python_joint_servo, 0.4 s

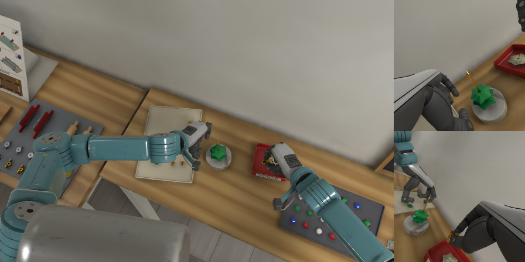R joints 67 51 -87 107 53 -21 35, 490 -93 1021, 11 41 -91, 75 56 34, 0, tips 15 38 124, 16 55 125, 6 45 62. L joints 48 36 -69 112 18 -72 75, 479 103 965, 8 -17 -98, -100 -2 -7, 18, tips 17 -24 106, 17 -71 107, 7 -44 74. Torso joints 416. Base. Camera 68 -161 2038, 37 25 -89, 45 -89 -7
right.servo_j([1.171, 0.887, -1.514, 1.863, 0.921, -0.360, 0.616])
right.gripper.move(0.000)
right.move_thumb(0.015, 0.038, 0.124)
right.move_index(0.016, 0.055, 0.125)
right.move_middle(0.006, 0.045, 0.062)
left.servo_j([0.834, 0.634, -1.197, 1.954, 0.317, -1.258, 1.314])
left.gripper.move(0.018)
left.move_thumb(0.017, -0.024, 0.106)
left.move_index(0.017, -0.071, 0.107)
left.move_middle(0.007, -0.044, 0.074)
torso.move(0.416)
base.move(0.000, 0.000, 0.000)

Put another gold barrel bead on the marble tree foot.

right.servo_j([1.171, 0.887, -1.514, 1.864, 0.921, -0.361, 0.617])
right.gripper.move(0.001)
right.move_thumb(0.017, 0.047, 0.121)
right.move_index(0.018, 0.046, 0.122)
left.servo_j([0.707, 0.899, -1.200, 2.108, 0.323, -1.091, 1.345])
left.gripper.move(0.015)
left.move_thumb(0.017, -0.025, 0.107)
left.move_index(0.017, -0.067, 0.107)
left.move_middle(0.006, -0.044, 0.074)
